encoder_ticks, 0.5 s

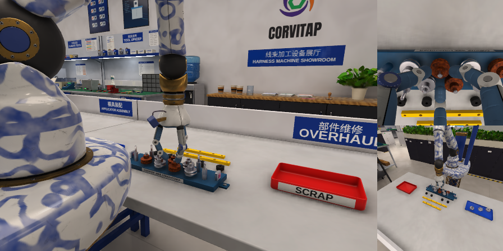R joints 25 32 26 130 -34 24 -31, 405 -14 885, 0 0 -100, 50 86 0, 30, tips 0 -23 147, 20 12 147, -20 12 147. Torso joints 590. Base. Camera -94 -361 1111, 84 50 -22, 52 -86 0
2334,2412,2341,3527,1664,2324,1691,30,0,-23,147,20,12,147,-20,12,147,590,0,0,2048

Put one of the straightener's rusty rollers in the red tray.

2300,2442,2301,3525,1634,2289,1720,31,0,-23,147,20,12,147,-20,12,147,590,0,0,2048
